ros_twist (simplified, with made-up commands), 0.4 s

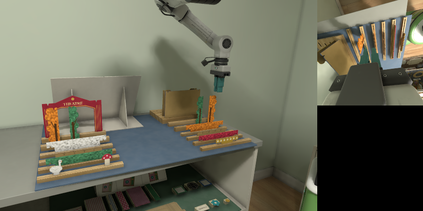R 439 -427 216, 0 0 -100, -89 46 0, 12. Base. Camera -15 637 427, 59 -76 -26, -78 -62 3

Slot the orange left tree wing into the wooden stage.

twist: {linear: {x: 0.071, y: -0.036, z: -0.085}, angular: {x: 0.00, y: 0.00, z: -0.02}}
gripper: {position: 0.012}
cmd_vel: {linear: {x: 0.000, y: 0.000}, angular: {z: 0.000}}
